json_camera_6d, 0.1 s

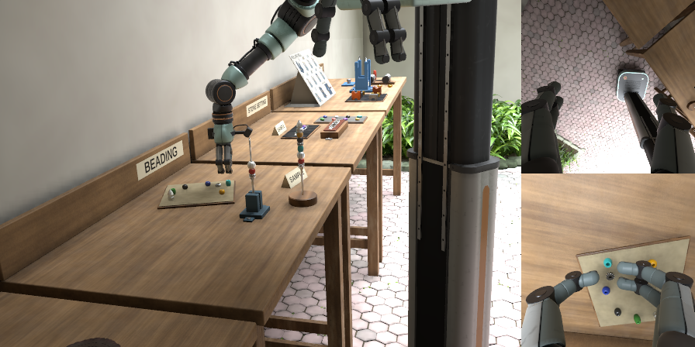R -98 -5 1642, 6 96 28, -8 28 -96, 22, tips 0 -20 129, 12 19 131, -12 19 131. L 112 -155 690, 7 96 28, -44 -22 87, 126, tips 0 75 145, 12 -74 147, -12 -74 147. Base. Camera 501, -7 -96 -28
{"right": {"position": [-0.098, -0.005, 1.642], "rotation": [0.994, -0.038, -0.100, -0.085, 0.282, -0.956], "gripper": 0.022, "thumb": [0.000, -0.020, 0.129], "index": [0.012, 0.019, 0.131], "middle": [-0.012, 0.019, 0.131]}, "left": {"position": [0.112, -0.155, 0.690], "rotation": [-0.896, 0.183, -0.405, -0.439, -0.224, 0.870], "gripper": 0.126, "thumb": [0.000, 0.075, 0.145], "index": [0.012, -0.074, 0.147], "middle": [-0.012, -0.074, 0.147]}, "base": [0.000, 0.000, 0.000]}

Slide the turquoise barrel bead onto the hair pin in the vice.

{"right": {"position": [-0.097, 0.002, 1.646], "rotation": [0.995, -0.044, -0.090, -0.074, 0.283, -0.956], "gripper": 0.022, "thumb": [0.000, -0.020, 0.129], "index": [0.012, 0.019, 0.131], "middle": [-0.012, 0.018, 0.131]}, "left": {"position": [0.112, -0.155, 0.689], "rotation": [-0.896, 0.183, -0.405, -0.439, -0.225, 0.870], "gripper": 0.126, "thumb": [0.000, 0.075, 0.145], "index": [0.012, -0.074, 0.147], "middle": [-0.012, -0.074, 0.147]}, "base": [0.000, 0.000, 0.000]}
